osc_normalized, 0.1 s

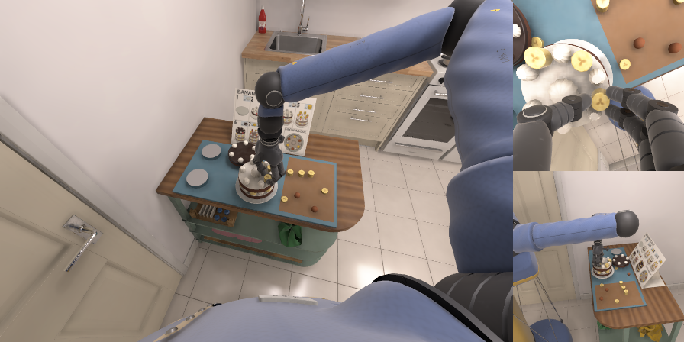R 608 -124 1000, 0 -1 -100, -78 -63 1, 19, tips 0 -21 176, 15 20 178, -15 21 178. Base. Head -8 51. Camera 133 -16 1636, 62 -8 -78, -14 -99 0

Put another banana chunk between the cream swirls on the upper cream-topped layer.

[-0.001, 0.001, -0.019, 0.000, 0.000, 0.000, 0.95, 0.000, 0.000, 0.000, 0.000, 0.000, 0.000, 0.000, 0.000, 0.000, 0.000, 0.000, 0.000, 0.000, 0.000]
